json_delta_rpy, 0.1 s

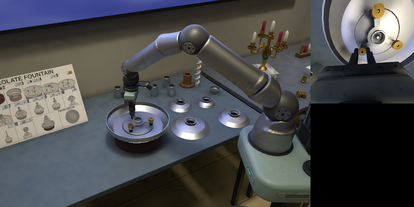R 587 -272 119, -1 -1 -100, 10 100 -1, 23. Base. Camera 476 828 874, 0 -84 -54, -100 -1 1

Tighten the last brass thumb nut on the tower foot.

{"arm": {"position": {"x": -0.5, "y": -0.1, "z": -0.5}, "rotation": {"roll": 0.0, "pitch": 0.0, "yaw": -10.7}, "grip": 0.11}}
